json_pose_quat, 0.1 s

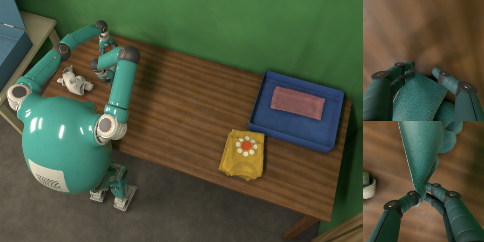R 437 21 77, 25 0 -97, 36 -93 9, 0, tips 0 -7 147, 12 5 148, -12 5 148. L 652 146 19, -1 0 -100, 85 -53 -1, 33, tips 0 25 145, 12 -24 147, -12 -24 147. Base. Camera -471 -795 1775, 42 18 -89, 34 -94 -3
{"right": {"position": [0.437, 0.021, 0.077], "rotation": [0.023, 0.974, 0.187, 0.122], "gripper": 0.000, "thumb": [0.000, -0.007, 0.147], "index": [0.012, 0.005, 0.148], "middle": [-0.012, 0.005, 0.148]}, "left": {"position": [0.652, 0.146, 0.019], "rotation": [0.002, -0.875, -0.485, 0.003], "gripper": 0.033, "thumb": [0.000, 0.025, 0.145], "index": [0.012, -0.024, 0.147], "middle": [-0.012, -0.024, 0.147]}, "base": [0.000, 0.000, 0.000]}

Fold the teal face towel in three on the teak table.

{"right": {"position": [0.438, 0.022, 0.076], "thumb": [0.000, 0.020, 0.130], "index": [0.012, -0.016, 0.136], "middle": [-0.012, -0.016, 0.137]}, "left": {"position": [0.652, 0.146, 0.024], "rotation": [0.001, -0.877, -0.480, -0.001], "thumb": [0.000, 0.025, 0.146]}}
